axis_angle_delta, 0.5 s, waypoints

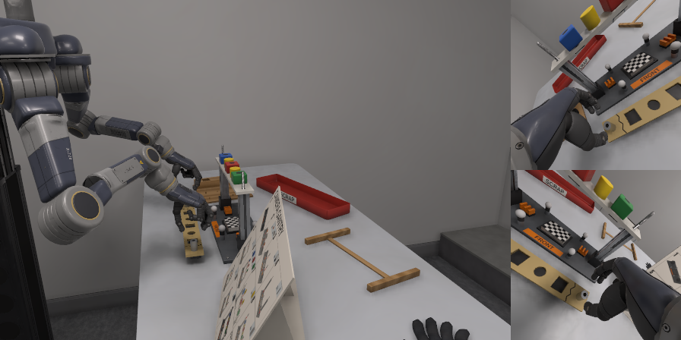R 410 -82 862, 1 0 -100, 100 4 1, 46, tips 15 16 124, 24 77 125, 6 78 126, -10 40 66, -21 39 60. L 409 266 863, 0 0 -100, -100 -3 0, 46, tips 15 -16 124, 24 -78 125, 6 -77 125, -10 -40 66, -22 -39 60. Base. Camera 372 -1140 1340, 20 94 -29, 98 -21 -2

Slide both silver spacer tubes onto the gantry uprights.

right position: -0.1 -0.1 -1.2; rotation: -0.56 0.65 0.51 0.1; gripper: 4.1; thumb: 0.0 0.4 0.0; index: 0.0 -0.4 0.0; middle: 0.0 -0.5 0.0; ring: 0.0 0.0 0.0; little: 0.0 0.0 0.0
left position: -0.2 0.1 -1.1; rotation: 0.26 0.37 0.89 0.2; gripper: 4.2; thumb: 0.0 -0.4 0.0; index: 0.0 0.4 0.0; middle: 0.0 0.4 0.0; ring: 0.0 0.0 0.0; little: 0.0 0.0 0.0
base: 0.0 0.0 0.0
